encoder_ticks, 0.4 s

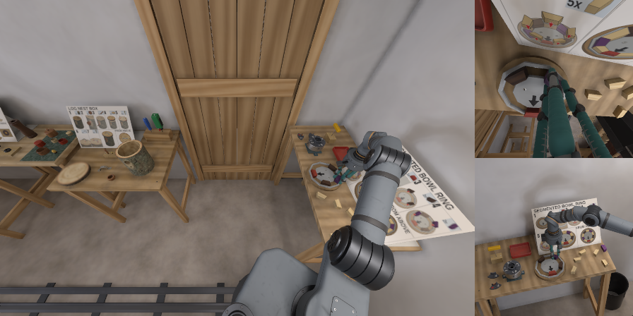R joints -2 2 71 49 -19 70 -17, 719 8 48, 0 0 -100, -3 -100 0, 32. Torso joints 854. Base. Camera 3 212 822, 52 35 -78, 57 -82 0
2023,2070,2857,2609,1827,2844,1854,32,854,0,0,2048

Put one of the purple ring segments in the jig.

2022,2071,2863,2611,1831,2832,1858,23,854,0,0,2048
